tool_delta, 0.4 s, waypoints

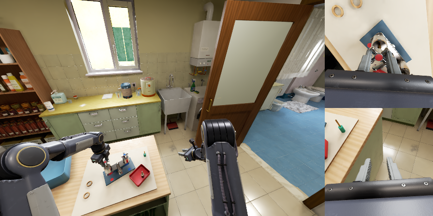R 144 682 522, -51 64 57, 75 0 67, 34. L -375 669 432, 0 100 0, 16 0 99, 30. Base. Camera 822, 0 51 86, 100 0 0

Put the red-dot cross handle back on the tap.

R500500500500499501500 L500501513500500500470 B500500500
